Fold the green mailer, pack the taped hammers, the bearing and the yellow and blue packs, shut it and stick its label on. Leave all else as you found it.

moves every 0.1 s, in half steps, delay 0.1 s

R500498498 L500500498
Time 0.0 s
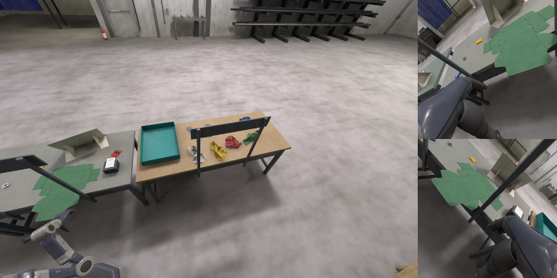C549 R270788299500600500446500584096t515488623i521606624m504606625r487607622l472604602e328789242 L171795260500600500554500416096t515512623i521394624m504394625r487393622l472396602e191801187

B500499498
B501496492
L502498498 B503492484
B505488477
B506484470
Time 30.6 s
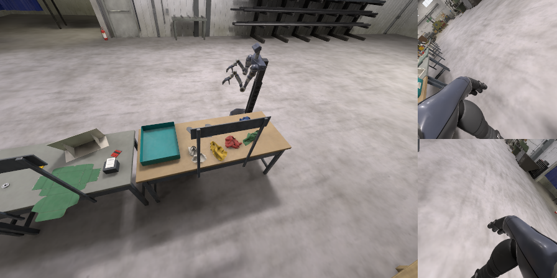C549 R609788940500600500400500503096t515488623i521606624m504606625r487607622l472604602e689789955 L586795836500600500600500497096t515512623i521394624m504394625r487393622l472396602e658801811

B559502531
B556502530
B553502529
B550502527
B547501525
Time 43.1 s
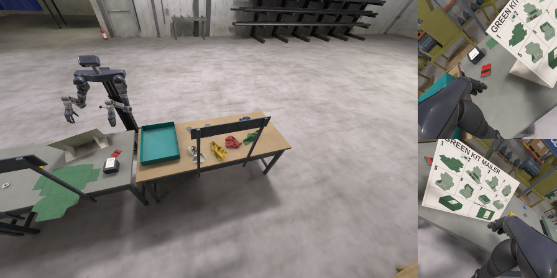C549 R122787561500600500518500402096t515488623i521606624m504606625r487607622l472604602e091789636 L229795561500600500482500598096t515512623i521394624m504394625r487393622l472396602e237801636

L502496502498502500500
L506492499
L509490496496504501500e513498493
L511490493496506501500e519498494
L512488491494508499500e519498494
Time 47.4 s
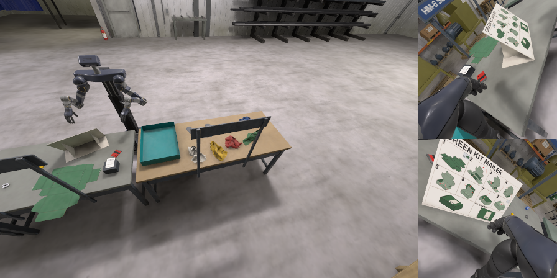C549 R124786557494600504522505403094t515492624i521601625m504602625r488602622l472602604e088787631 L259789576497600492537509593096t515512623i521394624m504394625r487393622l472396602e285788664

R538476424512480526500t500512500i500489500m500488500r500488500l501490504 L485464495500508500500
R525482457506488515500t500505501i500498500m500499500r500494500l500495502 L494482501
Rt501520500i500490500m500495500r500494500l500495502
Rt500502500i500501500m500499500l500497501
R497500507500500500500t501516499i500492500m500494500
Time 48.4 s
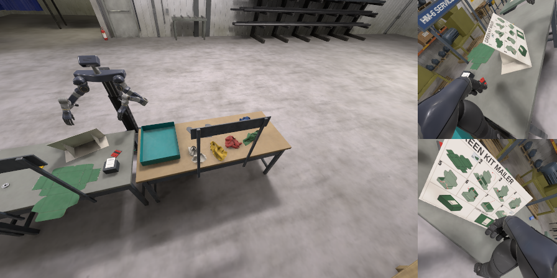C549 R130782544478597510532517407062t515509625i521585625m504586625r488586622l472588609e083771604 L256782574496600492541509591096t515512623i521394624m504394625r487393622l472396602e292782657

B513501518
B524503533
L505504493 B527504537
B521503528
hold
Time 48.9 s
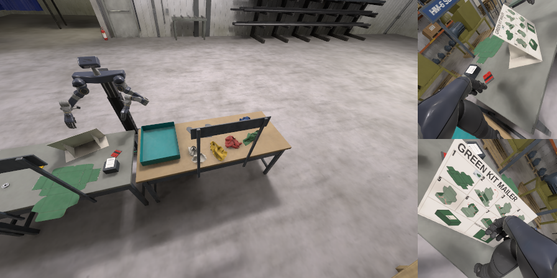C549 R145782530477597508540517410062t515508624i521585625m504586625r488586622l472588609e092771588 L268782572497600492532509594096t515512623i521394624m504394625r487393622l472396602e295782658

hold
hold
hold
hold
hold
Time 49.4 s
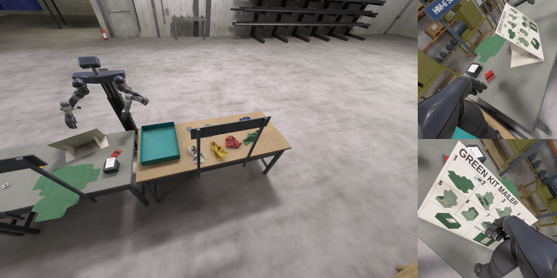C549 R146781530477597507541517410062t515508624i521585625m504586625r488586622l472588609e094771585 L268781574497600491532509594096t515512623i521394624m504394625r487393622l472396602e296782659

hold
hold
hold
hold
R531484466504490516500
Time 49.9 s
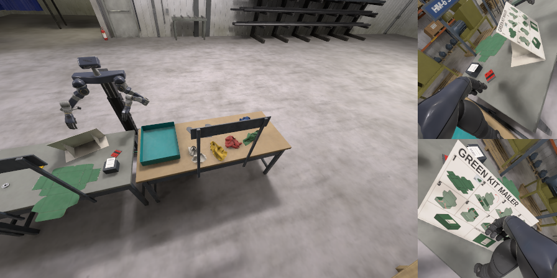C549 R146782529477597508541517410062t515508624i521585625m504586625r488586622l472588609e094771584 L269782573497600492532509594096t515512623i521394624m504394625r487393622l472396602e296782658

R564468428508478533500
R569452415507474539500
R556442420503474538500
R538432422498474537500e566402432
R525434422496474538500e564406448
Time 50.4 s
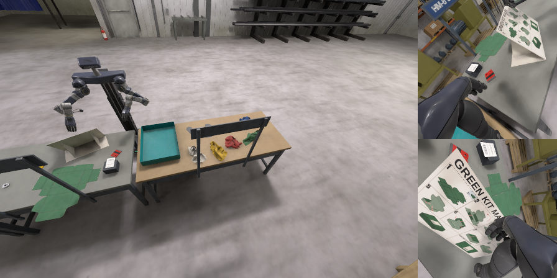C549 R159770509447585505550536421062t515508624i521585625m504586625r488586622l472588609e108751561 L269782572497600492532509594096t515512623i521394624m504394625r487393622l472396602e296782658

R530452415492474537500
R545478408490474537500
R558510413488474538500
R559530427485476534500
R536524459490484521500
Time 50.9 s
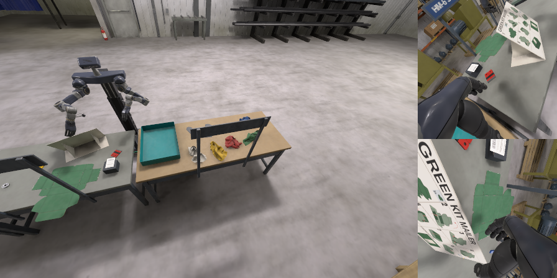C549 R170763485422561485552549430062t515508624i521585625m504586625r488586622l472588609e130733550 L269782572497600492532509595096t515512623i521394624m504394625r487393622l472396602e296782658

R509508488495492507500
hold
hold
hold
hold
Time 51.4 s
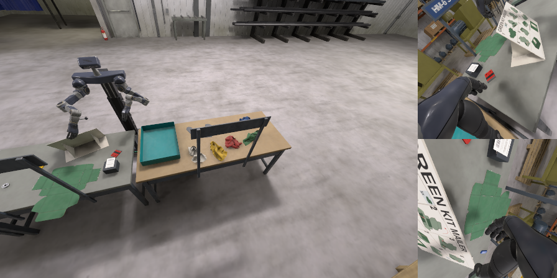C549 R173765481419555479552550431062t515508624i521585625m504586625r488586622l472588609e136734550 L269782573497600492532509594096t515512623i521394624m504394625r487393622l472396602e296782658

R494522510t500505500i500495500m500495500r500495500l500496500
R486544520e478520503
R481552523t500501500i500499500m500499500r500496500l500496500
R482550520500500498500t501509499i500496500m500498499
R484550520t500501500i500499500m500498500
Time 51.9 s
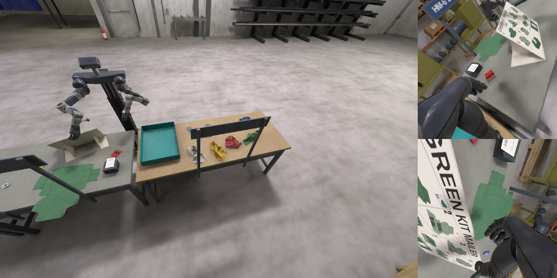C549 R170774484419555479553550431055t515512624i521582625m504582625r488582622l473583609e132737550 L269782572497600492532509594096t515512623i521394624m504394625r487393622l472396602e296782658

R486546520t500507500i500495500m500497500
R491528514t500497500i500501500m500499500
R495508505t500497500
hold
hold
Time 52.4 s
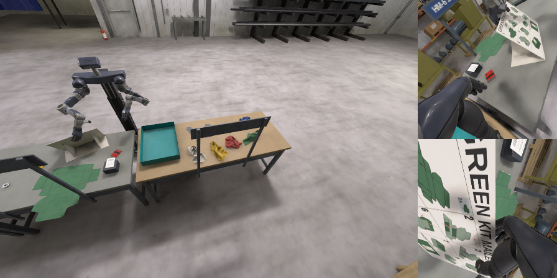C549 R168782487420556479553550431051t515513624i521580625m504580625r488581622l472583610e127744552 L269782572497600492532509594096t515512623i521394624m504394625r487393622l472396602e296782658

hold
hold
hold
R497498503
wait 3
Rt500505500i500495500m500495500r500495500l500496500
hold
Rt500505500i500495500r500495500
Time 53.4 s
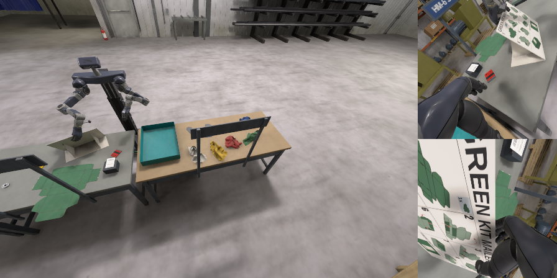C549 R168782487420556479553550431050t515514624i521579625m504579625r488580622l472582610e127744552 L269782572497600492532509594096t515512623i521394624m504394625r487393622l472396602e296782658

Rt500504500i500496500m500496500r500495500l500497500
Rt500503500i500496500m500496500r500495500l500496500
Rt500503500i500496500m500496500r500495500
Rt500503500i500496500m500496500r500495500l500496500
Rt500504500i500496500m500496500r500495500l500496500
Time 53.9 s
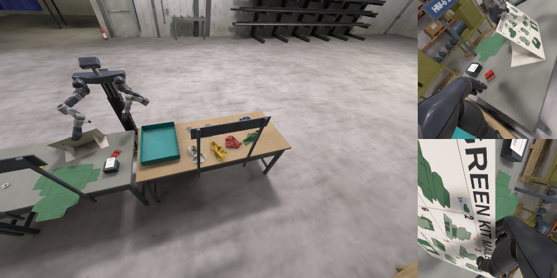C549 R168782487420556479553550431035t515521624i521571625m504571625r488571622l472576610e127744552 L269782572497600492532509594096t515512623i521394624m504394625r487393622l472396602e296782658

R498498502i500496500m500496500r500495500l500496500
Rt500504500i500496500m500496500r500495500l500496500
Rt500504500i500496500m500496500r500495500l500495500
Rt500504500i500496500m500496500r500495500l500495500
Rt500504500i500496500m500496500r500495500l500494500
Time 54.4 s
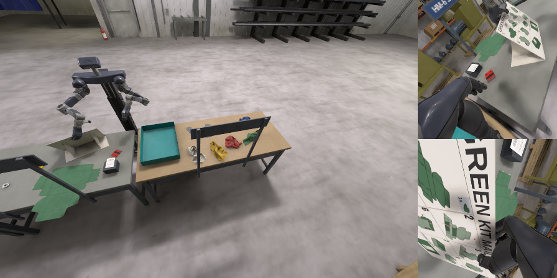C549 R168782488420556479553550431023t515526624i521565625m504565625r488563622l472568610e127744552 L269782572497600492532509594096t515512623i521394624m504394625r487393622l472396602e296782658

Rt500504500i500496500m500496500r500494500l500494500
Rt499504500i500496500m500496500r500494500l500494500
Rt499504500i500496500m500496500r500494500l500494500
Rt500504500i500496500m500496500r500494500l500494500
Rt500504500i500495500m500496500l501494500
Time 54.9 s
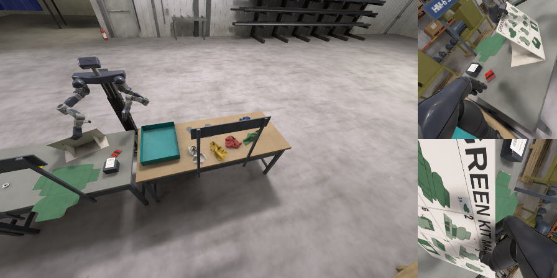C549 R168782487420556479553550431011t515532624i521558625m504558625r488554622l472559610e127744552 L269782572497600492532509594096t515512623i521394624m504394625r487393622l472396602e296782658

Rt500501500i500495500m500495500l501495500
Rt500499500i500495500m500495500
Rt500499500i500496500m500495500
Rt501512497i500496498m500499499r500499500l500498500
R491492514495500495500t503529489i499488494m500495497r500500499l500500499
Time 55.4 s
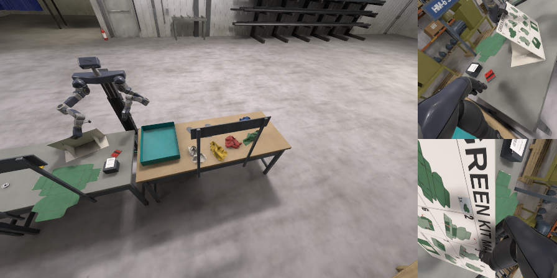C549 R168782487420556479553550431004t515533625i521551626m504551625r488551622l473553610e127744552 L269782572497600492532509594096t515512623i521394624m504394625r487393622l472396602e296782658

R475478534487500489500t506541479i498481490m500492495r500497500l500497500
R460468548480500484500t506540477i498478488m501489494r501492496l500498500
R455466555478502483500i498476487m501488493r502490495l500497500e421508530
R456468557478502483500m501487493r502490495
R457468555478502483500i498476487m501488493r502491496
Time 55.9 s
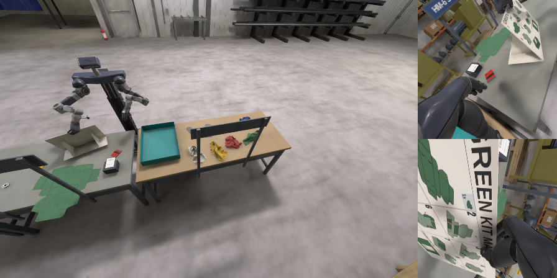C549 R160776498427561470558532425000t515539623i521551625m502551624r487551622l472550609e112746557 L269782572497600492532509594096t515512623i521394624m504394625r487393622l472396602e296782658

R467464544480502486500t506539477r501493496
R480454527488502492500
R488454509495492497500
R489464498500478500500i498474486r501496498
R488478492500470500500
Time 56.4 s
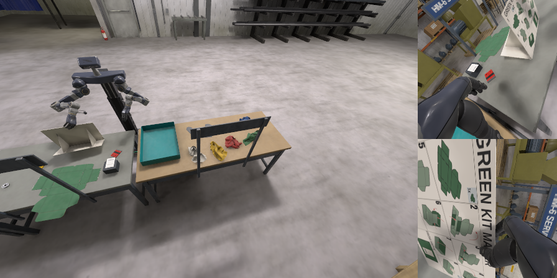C549 R154766505435564459564517425000t517540623i521552625m508550624r488547620l473549609e099747565 L269782572497600492532509594096t515512623i521394624m504394625r487393622l472396602e296782658

R488490491500466500500t503538477i498473484r501497499e459500534
R487496489500464500500e459504538
R489496488498464500500e465506537
R491498488498466500500e469508536
R491498488500466500500e473506533
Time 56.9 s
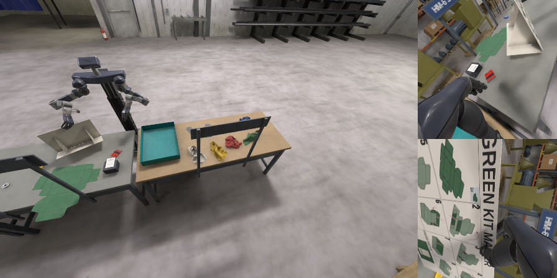C549 R151764501451563440585518450000t517540623i521552625m508551624r488548621l473549609e089747575 L269782572497600492532509594096t515512623i521394624m504394625r487393622l472396602e296782658

R493498485500466498500e476504530
R493498485500466498500
R493496485500466500500
R494496485500464500500m497488493
R494496485498464500500
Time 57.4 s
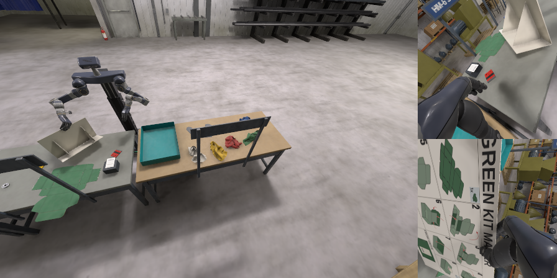C549 R150764496473564428596517480000t517540623i521552625m508551624r488548621l473549609e083748582 L269782572497600492532509594096t515512623i521394624m504394625r487393622l472396602e296782658

R494498485498466500500
R496498484500466500500t503537478i498472484m500489494
R498498484500464500500
R499498488498472498500m502491495
R501496496e505498493
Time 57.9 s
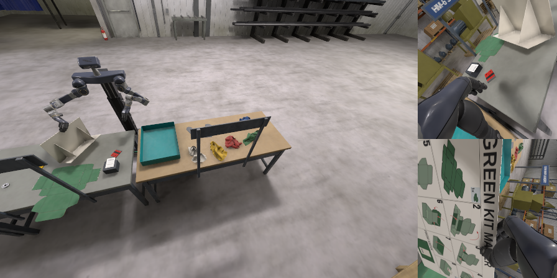C549 R150764490498564423598517512000t516540623i521552625m502550624r488548621l473549609e083750583 L269782572497600492532509594096t515512623i521394624m504394625r487393622l472396602e296782658

hold
Rt502537478m500489494
hold
hold
Rt502537478m502491494
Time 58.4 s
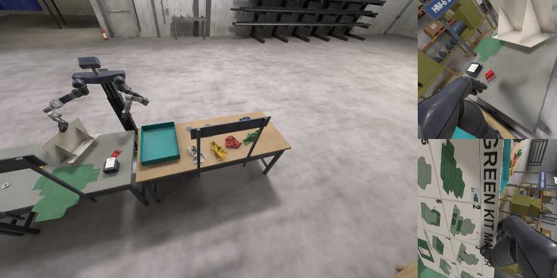C549 R150764490500563422598517514000t516540623i521552625m502550624r488548621l473549609e083750582 L269782572497600492532509594096t515512623i521394624m504394625r487393622l472396602e296782658

R501498504500498500500
hold
R501498504500500500500
hold
hold
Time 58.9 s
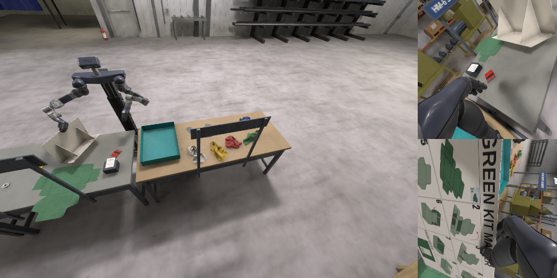C549 R150764490501563423597517515000t516540623i521552625m503550624r488548621l473549609e083750582 L269782572497600492532509594096t515512623i521394624m504394625r487393622l472396602e296782658

Rt501537479
B500497500
R501496504 B500492500
B500487500
B500482500
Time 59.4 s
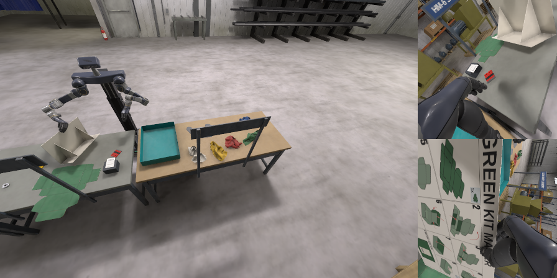C549 R150764490501563423597517515000t516540623i521552625m503550624r488548621l473549609e082750582 L268782572497600492532509594096t515512623i521394624m504394625r487393622l472396602e294782658

B500476500
B500471500
Rt500537478i497471483m502490494 B500466501
B500462501
B500457500
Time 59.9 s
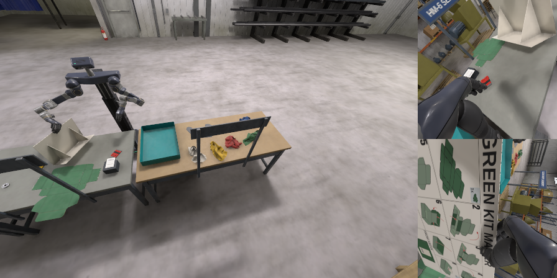C549 R134764485501563423597517515000t516540623i521552625m502550624r488548621l473549609e068750578 L252782568497600492531509595096t515512623i521394624m504394625r487393622l472396602e281782654

B500453500
B500449501
B499446501
B499443500
Rt499536479m503489494 B500440500
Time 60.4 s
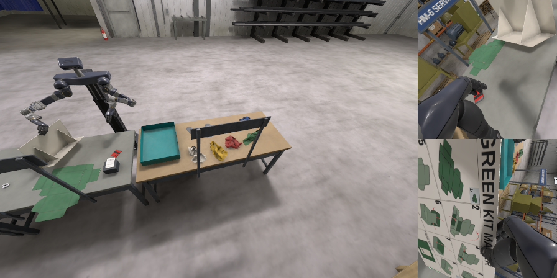C549 R108764477501563423597517515000t516540623i521552625m502550624r488548621l473549609e043750570 L226782560497600492531509595096t515512623i521394624m504394625r487393622l472396602e255782647

B500437500
B500435501
Rm499490494 B500434501
B500433501
B499432500
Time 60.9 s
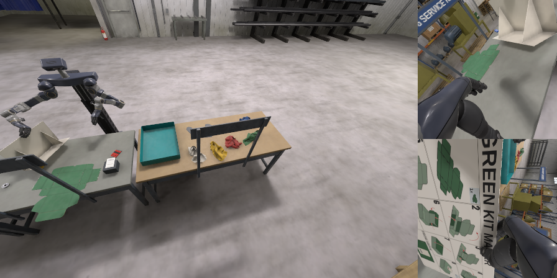C549 R074764467501563423597517515000t516540623i521552625m504551624r488549621l473549609e010750560 L191782550497600492531509595096t515512623i521394624m504394625r487393622l472396602e222782637

Rm503489494 B499431500
B500431501
B500432501
Rm497490495 B500433500
B500434500
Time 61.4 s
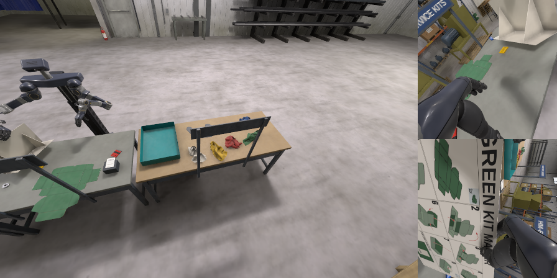C549 R037764457501563423597517515000t516540623i522552625m508551625r488549622l473549609e000750549 L155782540497600492531509595096t515512623i521394624m504394625r487393622l472396602e185782627

B500436501
Rm499489494 B499438501
B499441500
B500444500
B500447501
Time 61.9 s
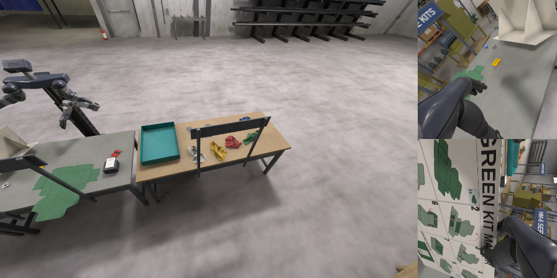C549 R004764447501563423597517516000t515540623i521552625m506551625r488549622l473549609e000750539 L122782530497600492531509595096t515512623i521394624m504394625r487393622l472396602e151782617

B500450501
B500454500
B500459500
B499464500
B499468500
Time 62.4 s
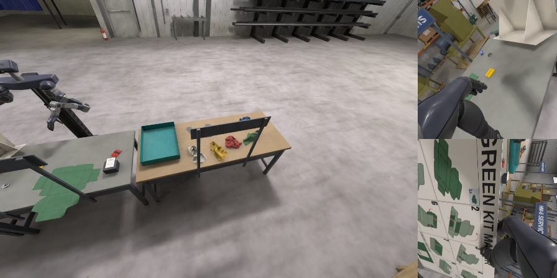C549 R000764440502563423597517516000t515540623i521552625m506551625r488549622l473549609e000750531 L099782523498600492531509595096t515512623i521394624m504394625r487393622l472396602e126782610

B500473501
B500478501
B500483500
B500489500
B500494500
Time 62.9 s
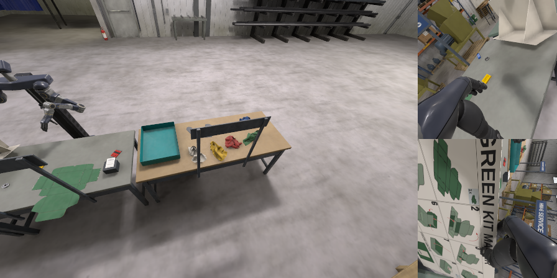C549 R000764436502563423597517516000t515540623i521552625m506551625r488549622l473549609e000750527 L085782519498600492530509595096t515512623i521394624m504394625r487393622l472396602e112782606

hold
hold
Rt500536480m499488493
hold
hold
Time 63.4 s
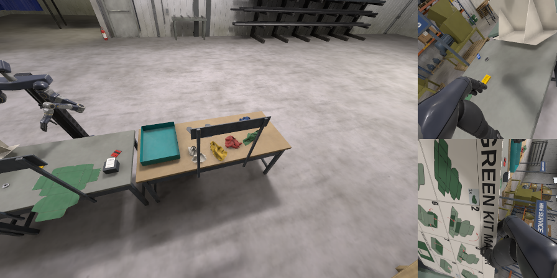C549 R000764436502563423597517516000t515540623i521552625m502550625r488549622l473549609e000750527 L085782520497600492530509595096t515512623i521394624m504394625r487393622l472396602e111782606

hold
Ri497471482m503490493
hold
hold
R501508504500486500500
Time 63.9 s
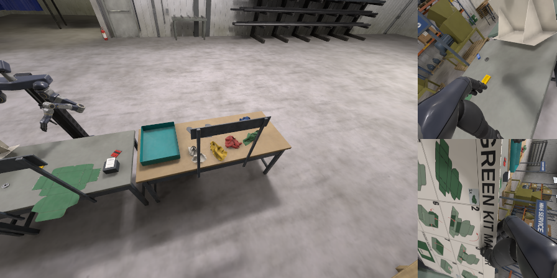C549 R000764436502563423597517516000t515540624i521552625m502550624r488549621l473549609e000750527 L085782519497600492530509595096t515512623i521394624m504394625r487393622l472396602e111782606

R503520503500474500500
R509532504498482502500
R516540507497494507500
R536538514495498513500e506502492
R554530521493500522500e510484479
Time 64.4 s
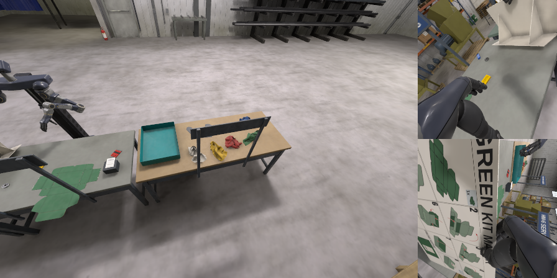C549 R000773436509563423594521528000t515539624i521551625m502550624r488549621l473549609e000754527 L085782519497600492530509595096t515512623i521394624m504394625r487393622l472396602e111782606

R565526524492500527500e516476470
R565526524492500527500e526476461
R562530521492500527500e531478458
R556530520491500525500
R534518515493500516500t500537479m503488493
